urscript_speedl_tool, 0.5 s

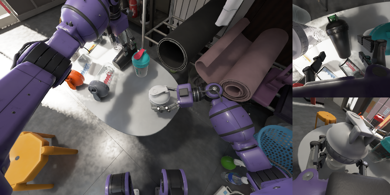R 47 526 267, -95 31 2, -4 -17 98, 80. L -136 455 567, 1 99 13, 76 8 -64, 106. Camera 1025, 0 88 47, 100 0 0

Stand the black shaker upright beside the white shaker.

speedl(in_tool([-0.002, 0.000, 0.000, 0.00, 0.00, 0.00]), a=5) # right
rq_move(1) # right
speedl(in_tool([0.000, 0.000, 0.000, 0.00, 0.00, 0.00]), a=5) # left
rq_move(44) # left
